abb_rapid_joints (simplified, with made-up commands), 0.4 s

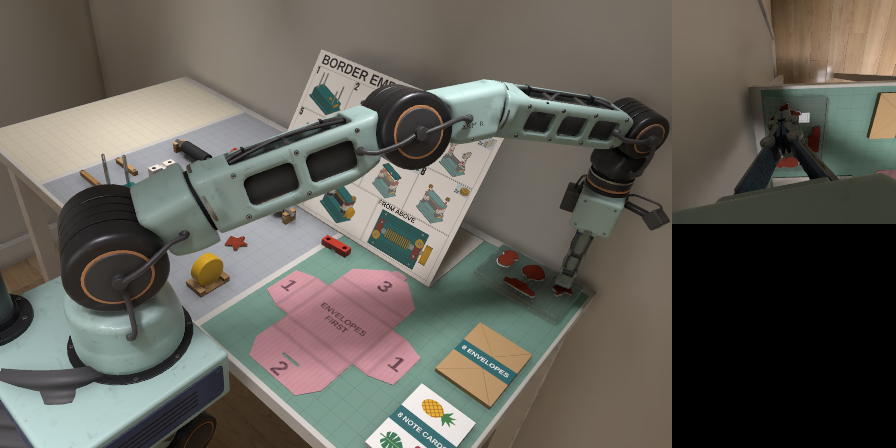R joints 24 68 -18 33 17 81 43, 638 -335 45, 0 0 -100, -97 -23 0, 0. Torso joints 267. Base. Camera -168 -470 641, 62 50 -60, 67 -74 8
MoveAbsJ [23.7,67.6,-18.4,33.1,17.1,81.0,42.9], v10, fine, tool0;
g_MoveTo 0.0;
Set_torso [266.6];
Set_base [0.0,0.0,0.0];

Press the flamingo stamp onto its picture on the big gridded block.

MoveAbsJ [23.8,69.1,-18.2,32.8,17.2,79.9,42.9], v30, fine, tool0;
Set_base [-0.1,0.2,0.0];
